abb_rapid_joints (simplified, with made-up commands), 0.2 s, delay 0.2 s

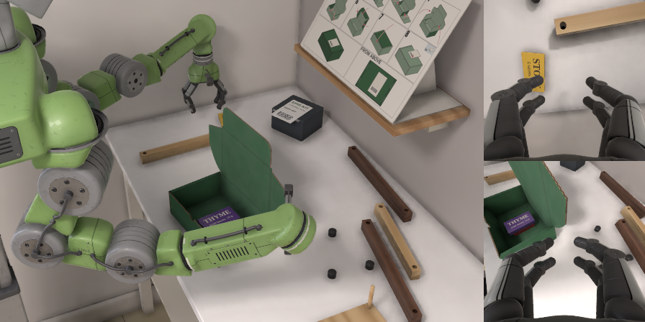R joints 31 -30 94 46 96 -129 60, 501 -235 142, 38 64 -67, 87 -50 2, 30, tips 18 -24 147, 18 23 146, -18 23 147, -18 -23 146. L joints 23 42 39 19 43 -124 7, 622 427 78, 1 0 -100, -97 23 0, 65, tips 18 41 147, 18 -41 147, -18 -41 147, -18 40 147. Torso joints 694. Base. Camera -105 -1135 1125, 39 71 -59, 88 -48 0
T_ROB_R: MoveAbsJ [30.8,-30.2,94.0,45.7,95.8,-129.2,59.8], v10, fine, tool0;
T_ROB_R: g_MoveTo 30.3;
T_ROB_R: Set_thumb [18.5,-23.5,146.9];
T_ROB_R: Set_index [18.4,22.8,146.2];
T_ROB_R: Set_middle [-18.4,23.3,147.0];
T_ROB_R: Set_ring [-18.4,-23.1,146.4];
T_ROB_L: MoveAbsJ [22.9,41.7,38.7,19.3,43.0,-123.6,7.0], v10, fine, tool0;
T_ROB_L: g_MoveTo 65.3;
T_ROB_L: Set_thumb [18.4,40.7,146.7];
T_ROB_L: Set_index [18.4,-40.6,146.7];
T_ROB_L: Set_middle [-18.4,-40.7,146.7];
T_ROB_L: Set_ring [-18.4,40.5,146.7];
Set_torso [694.0];
Set_base [0.0,0.0,0.0];

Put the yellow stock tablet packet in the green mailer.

T_ROB_R: MoveAbsJ [31.9,-32.3,95.3,46.7,97.1,-130.3,59.9], v50, fine, tool0;
T_ROB_R: g_MoveTo 30.2;
T_ROB_R: Set_thumb [18.5,-24.2,146.9];
T_ROB_R: Set_index [18.4,22.7,146.3];
T_ROB_R: Set_middle [-18.4,23.4,146.9];
T_ROB_R: Set_ring [-18.4,-23.0,146.5];
T_ROB_L: MoveAbsJ [23.0,38.4,43.0,20.0,44.3,-125.8,8.2], v100, fine, tool0;
T_ROB_L: g_MoveTo 66.1;
T_ROB_L: Set_thumb [18.4,41.3,146.7];
T_ROB_L: Set_index [18.4,-40.9,146.7];
T_ROB_L: Set_middle [-18.4,-41.0,146.7];
T_ROB_L: Set_ring [-18.4,41.2,146.7];
Set_base [40.8,19.8,-3.7];
